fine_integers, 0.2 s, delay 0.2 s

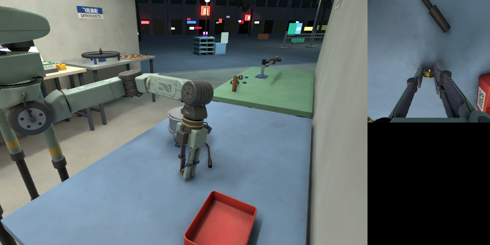R 719 69 824, -10 -15 -98, 84 -54 0, 25. Base. Camera 851 -433 1234, -24 87 -43, 96 26 0
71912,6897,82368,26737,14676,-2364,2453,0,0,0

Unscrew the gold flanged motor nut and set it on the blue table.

71933,6891,83235,26732,14673,-2355,39,-1,5,0
